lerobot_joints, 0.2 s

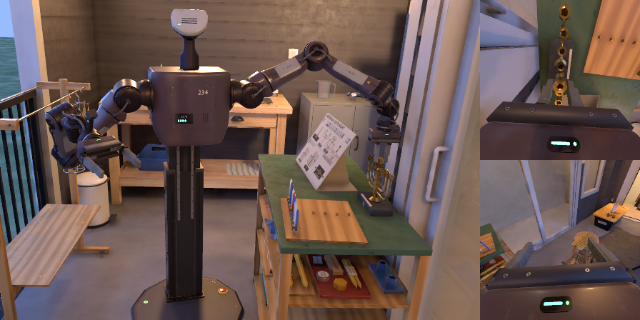R joints -8 44 36 130 -66 -3 -113, 493 -265 324, 77 54 -34, 58 -81 3, 110. L joints 1 122 -49 73 -49 44 -120, 253 733 209, 3 0 -100, -27 -96 -1, 27. Torso joints 762. Base. Camera 1600 -260 725, -90 27 -33, 28 96 4
{"right_j1.pos": -8.2, "right_j2.pos": 43.7, "right_j3.pos": 35.5, "right_j4.pos": 129.8, "right_j5.pos": -66.2, "right_j6.pos": -3.4, "right_j7.pos": -113.5, "right_grip.pos": 100, "left_j1.pos": 1.2, "left_j2.pos": 121.9, "left_j3.pos": -49.5, "left_j4.pos": 73.3, "left_j5.pos": -49.0, "left_j6.pos": 43.6, "left_j7.pos": -120.1, "left_grip.pos": 24, "t1.pos": 762.5, "forward.pos": 0.0, "left.pos": 0.0, "turn_left.pos": 0.0}

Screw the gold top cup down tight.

{"right_j1.pos": -8.2, "right_j2.pos": 43.7, "right_j3.pos": 35.7, "right_j4.pos": 129.8, "right_j5.pos": -66.3, "right_j6.pos": -3.3, "right_j7.pos": -113.5, "right_grip.pos": 100, "left_j1.pos": -1.5, "left_j2.pos": 124.9, "left_j3.pos": -51.9, "left_j4.pos": 76.2, "left_j5.pos": -41.3, "left_j6.pos": 44.7, "left_j7.pos": -140.9, "left_grip.pos": 18, "t1.pos": 762.4, "forward.pos": 0.0, "left.pos": -0.1, "turn_left.pos": 0.0}
